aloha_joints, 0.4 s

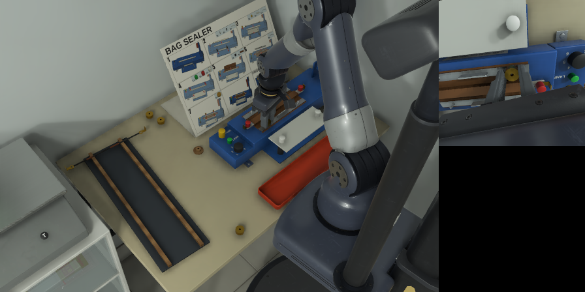R joints 21 41 104 0 35 155, 420 -138 86, 0 0 -100, -8 100 0, 24. Torso joints 532. Base. Camera -176 714 1185, 44 -47 -76, -73 -68 0
[0.365, 0.715, 1.812, -0.003, 0.616, 2.699, 0.22, 0.532, 0.000, 0.000, 0.000]

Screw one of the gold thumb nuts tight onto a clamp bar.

[0.364, 0.715, 1.808, -0.007, 0.621, 2.904, 0.31, 0.532, 0.000, 0.000, 0.000]
